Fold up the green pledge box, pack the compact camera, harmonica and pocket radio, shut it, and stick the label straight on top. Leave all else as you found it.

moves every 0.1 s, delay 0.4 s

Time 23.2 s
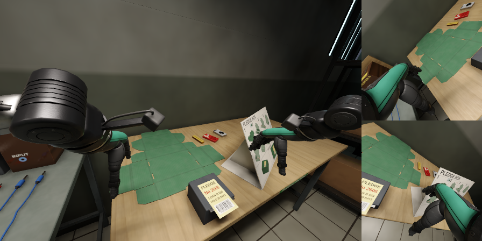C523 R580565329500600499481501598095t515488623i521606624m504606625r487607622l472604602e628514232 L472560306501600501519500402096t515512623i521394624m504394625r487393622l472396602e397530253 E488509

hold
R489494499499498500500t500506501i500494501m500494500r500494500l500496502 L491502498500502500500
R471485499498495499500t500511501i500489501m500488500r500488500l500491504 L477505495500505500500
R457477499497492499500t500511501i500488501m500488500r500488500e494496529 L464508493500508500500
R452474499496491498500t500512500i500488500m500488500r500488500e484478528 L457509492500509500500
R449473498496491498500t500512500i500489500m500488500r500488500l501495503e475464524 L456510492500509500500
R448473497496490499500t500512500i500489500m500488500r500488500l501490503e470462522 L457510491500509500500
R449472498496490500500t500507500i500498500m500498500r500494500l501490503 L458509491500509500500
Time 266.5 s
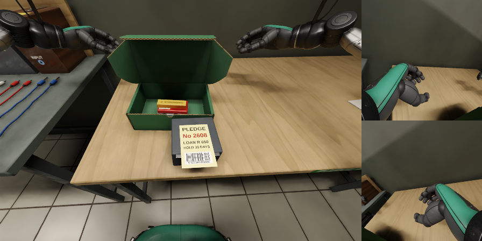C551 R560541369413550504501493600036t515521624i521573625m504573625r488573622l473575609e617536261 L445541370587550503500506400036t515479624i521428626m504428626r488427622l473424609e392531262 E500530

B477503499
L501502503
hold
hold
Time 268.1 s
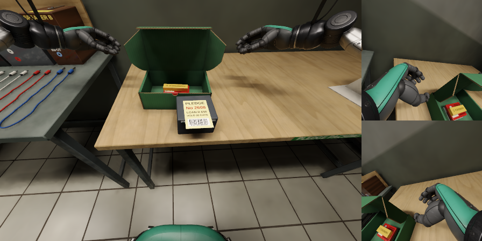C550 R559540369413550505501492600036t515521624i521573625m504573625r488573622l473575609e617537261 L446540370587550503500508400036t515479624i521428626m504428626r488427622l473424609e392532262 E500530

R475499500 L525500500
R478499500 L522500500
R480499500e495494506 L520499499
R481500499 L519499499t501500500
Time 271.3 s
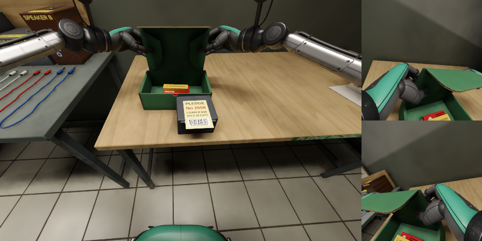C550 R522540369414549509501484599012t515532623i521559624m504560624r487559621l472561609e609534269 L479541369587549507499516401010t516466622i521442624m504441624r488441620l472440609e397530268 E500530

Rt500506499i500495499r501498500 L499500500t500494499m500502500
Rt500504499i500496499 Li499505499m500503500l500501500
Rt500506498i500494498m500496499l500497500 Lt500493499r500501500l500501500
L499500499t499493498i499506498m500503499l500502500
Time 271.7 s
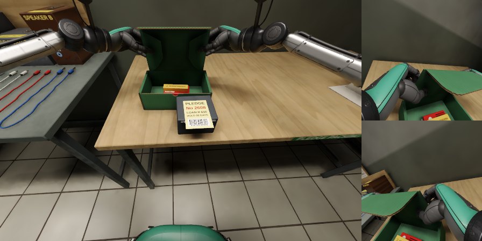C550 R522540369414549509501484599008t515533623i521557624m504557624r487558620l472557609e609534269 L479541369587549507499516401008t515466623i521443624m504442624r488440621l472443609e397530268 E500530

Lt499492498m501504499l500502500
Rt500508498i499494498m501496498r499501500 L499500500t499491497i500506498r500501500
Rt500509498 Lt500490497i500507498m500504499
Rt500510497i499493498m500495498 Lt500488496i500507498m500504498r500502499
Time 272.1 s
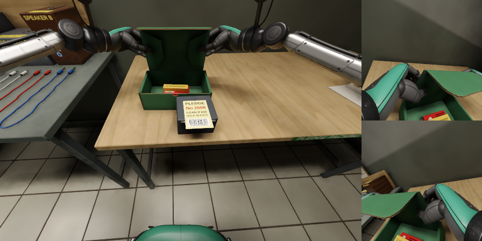C550 R523540369414549509501484599007t515533623i521555624m504556624r488557621l472555609e609535269 L479541370587549507499516401005t516465623i521445625m504444625r488441621l472445609e397530268 E500530

Rt500510497
Rt500510497i500492497m500494498l500499500 Lt500487495i499508497m500505498l500502500
Rt500508498i500494498m501495499 Lt500489497i499506498m500504499
Rt500503499i500498499m500498499 Lt500496499i500502499m500501499l501500500
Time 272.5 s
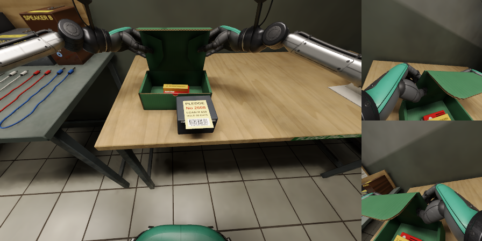C550 R522540369414549509501484599003t515536623i521554624m504555624r487557621l472553609e609535270 L479541369587549507499516401003t515464623i521446625m504445625r488442621l472447609e397530268 E500530

Rt500499500i499501500m500501500l500501500 Lt500501500i500499500m500499500r500499500l500498500
Ri499502500m500502500r500502500l500502500 Lt500501500i500498500m500498500r500498500l500497500
Rt500499500i500502500m500502500r500503500l500503500 Lt500502500i500498500m500498500r500497500l500497500
Rt500499499i500502499m500502499r500503500l500504500 Lt500501500i500498500m500498500r500497500l500497500
Rt500496500i500505500m500506499r500506500l500507500 Lt500504500i500495500m500494500r500495501l500494500
Rt500488500i500514500m500513499r500511501l500515500 Lt500511500i500486500m500487500r500489501l499485500
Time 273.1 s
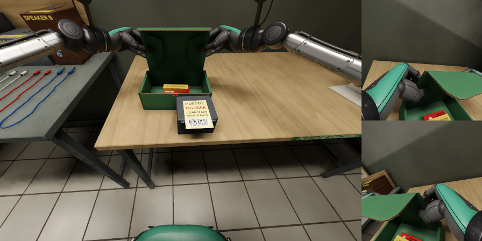C550 R523540369414549509501484599004t515535623i521554624m504555624r487557621l472553609e609535270 L479541369587549507499516401005t516465624i521445625m504445625r488443620l472447609e397530268 E500530

Rt501479501i500522500m500522500r500512501l500520500 Lt500519499i500479499m500483500r500485501l500483501
Rt501473500i500525499m500520501r500514501l499519501 Lt500525498i500479499m500482500r500487501l500480500
Rt501471498i500519500m500518501r500515501l500521499 Lt500528498i500483500m500482500r500483500l499479500
Rt501471496i500514501m500515501r500517501l501518497 Lt500528497i500485501m500483500r500481500l500481497
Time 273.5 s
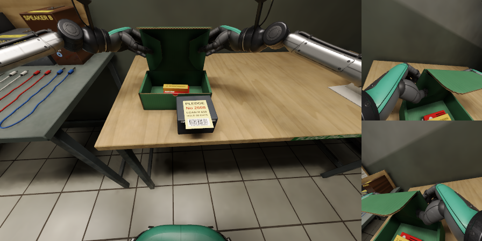C550 R523540369414549509501484599013t515531623i521559625m504559624r487561621l472558609e609535269 L479541370587549507499516401013t515469624i521441625m504441625r488439621l472443609e397530267 E500530

Rt502475495i500511501m500514501r500519500l501515496 Lt502526496i500486501m500483500r500481500l501485496
Rt501484496m500509500 Lt501518496l501491496
Rt500504502l500504498 Lt500497502l500493497
Rt499513505 Lt499488504
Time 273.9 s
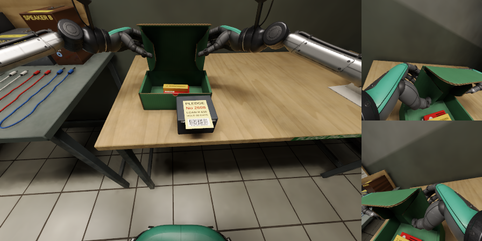C550 R523540369414549509501484599067t515502624i521586625m504583625r487579622l471583610e609535269 L479541370587549507499516401063t515496623i521417625m504419625r487421622l471418610e397530267 E500530

Rt499515505 Lt499486505
R503500500t499511503 L497500499t499489503
R507501499t498508502 L493500499t499492502
R511501498t498506501 L489500498t499494501
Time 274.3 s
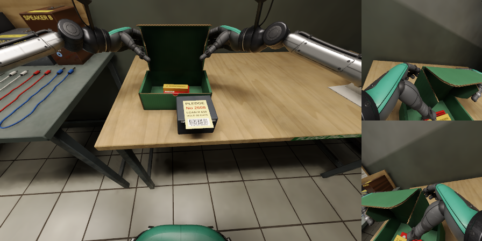C550 R523540369414549509501484599095t516480620i521597626m504597625r487597622l472597606e609534269 L479541370587549507499516401096t516520620i521403626m504403625r487403622l472404607e397530267 E500530

R514500498 L486500498
R517500498 L484501498
R518500499500500499500t499501500e507500493 L482500499t498498500
R515498499504499495500t499500500e505496496 L484498500504501505500t498499500
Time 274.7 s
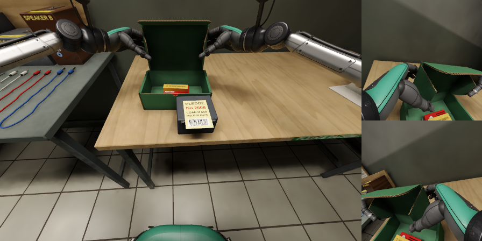C550 R524540369414549509501484599088t516494625i521597626m504597625r487598622l473595607e610535269 L478541369587549507499516401088t516506625i521403626m504402625r487403622l472403606e397530267 E500530

R512495500508497490500t499499500 L487496501509503511500
R510495500510496486500t500497499 L490494500511504514500t498500500
R510494500511497485500t500497499 L491494500511504514500
R508492500511497486500 L492493500511503514500t499501500e499491499
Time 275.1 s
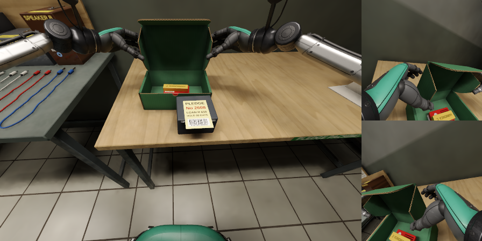C550 R530540368414550509501484599084t515498625i521597626m504597625r487598622l473595607e613536266 L471541368587549507499516401086t516503625i521403626m504402625r487403622l472403606e394531264 E500530

R506491500511497486500t501500500 L493491500511503514500
R502489500511496486500t501502500 L497489500511504514500t500501500
R498488499511496486500 L502488500511504514500t501501500
R494488499511497486500t500501500 L507488499511503514500t501500500
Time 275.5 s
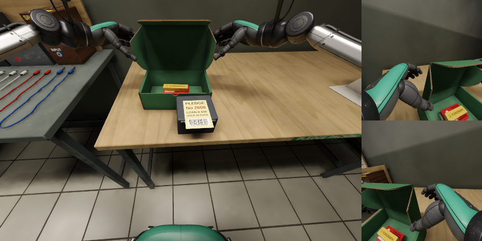C550 R536539368423563513493471596087t514495624i521597626m504597625r487598622l473595607e614534265 L466539369577563511490529405086t514504625i521403626m504402625r487403622l472403606e394530263 E500530

R491488498511497486500 L509489498511503514500t501499500
R490489498510497486500 L509489498511503514500
R490490498510497486500 L508490498511504514500
R491490498511497486500 L509490499511504514500
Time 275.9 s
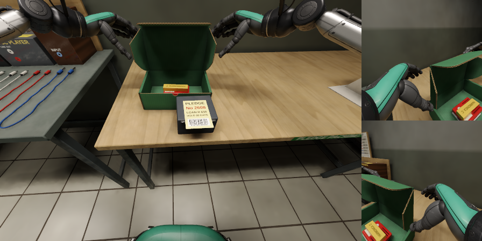C550 R538535368437574521481459589086t515496624i521597626m504597625r487598622l473595607e614531265 L464536369564575519479541411088t514505625i521403626m504402625r487403622l472403606e394527263 E500530

R491490498511496486500e496489503 L510489499511504514500e503489501
R491490498511496486500e495488504 L510489498511503513500
R491491498510497486500 L508490498511503513500
R494494499507498491500 L505494499507502509500
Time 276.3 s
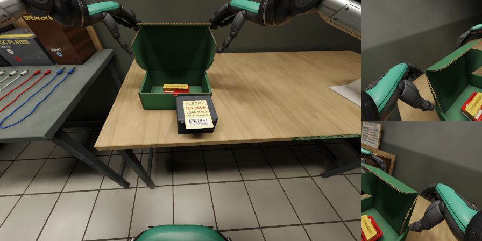C550 R534531368452582530468451581086t515496624i521597626m504597625r487598622l473595607e612527267 L467532369549582529465549420087t515504625i521403626m504402625r487403622l472403606e395523264 E500530

R497497500
hold
hold
R495497502500495500500 L506497499500504500500
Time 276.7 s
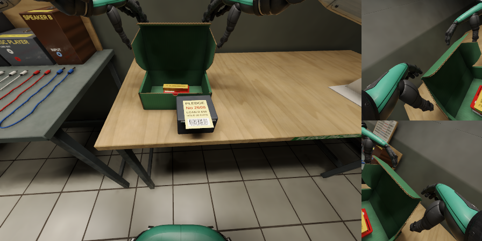C550 R531527368467585541453447571086t515496624i521597626m504597625r487598622l473595607e610523268 L470528369534585541451553430087t515504625i521403626m504402625r487403622l472403606e396519265 E500530

R490494503500489500500 L511494499500509500500
R488495502500485500500 L513495499500513500500
R488496498500484500500 L512497497500515500500
R489497495501483501500 L511497495500517499500
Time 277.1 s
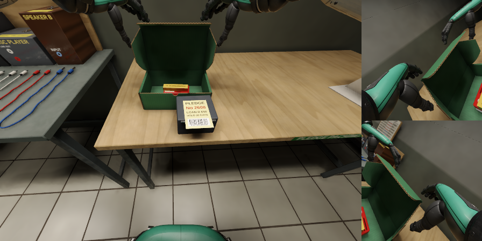C550 R531527368469585543451447569086t515496624i521597626m504597625r487598622l473595607e610523268 L471527369531585543449553432087t515504625i521403626m504402625r487403622l472403606e396518265 E500530

R492498494502482502500 L509497494501518498500
R494500495502482502500 L507500495501518498500
R496502496501483502500 L506502496501517498500
R497507495501484502500e488508508 L504507495501517497500t500499500
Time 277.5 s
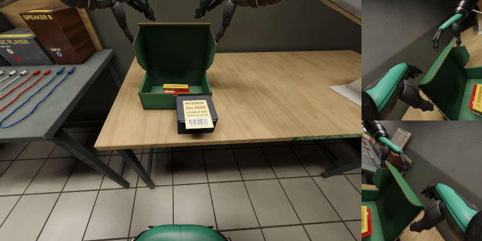C550 R526525368462585536438448558086t515496624i521597626m504597625r487598622l473595607e605525273 L476525368538585537438553442087t515504625i521403626m504402625r487403622l472403606e400521269 E500530

R498512494501485502500e490509506 L502511493501516497500
R498510491502488502500e496509502 L501510490502512499500
R499506488503492501500 L501506488503508500500
R500505484504494500500 L501507484503506500500e491504493
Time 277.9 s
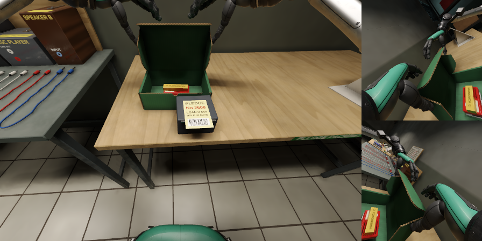C550 R522524366451583526426445539086t515496624i521597626m504597625r487598622l473595607e600530277 L479525366548583527427555460087t515505625i521403626m504402625r487403622l472403606e405526274 E500530

R500506483504495500500 L502508483503505501500
R501504489 L501506489502503501500
hold
Li501502500
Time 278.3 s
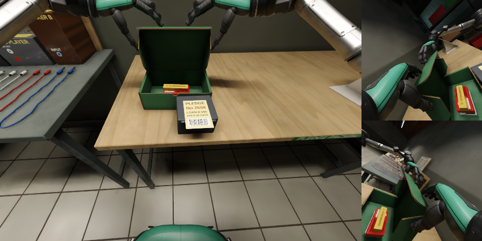C550 R521528362445581520422442524086t515496624i521597626m504597625r487598622l473595607e598533278 L480528362555581520422558476087t515504625i521402625m504402625r487403622l472403606e406530275 E500530

hold
Li501503500
hold
R499500499 L502501499i500503501
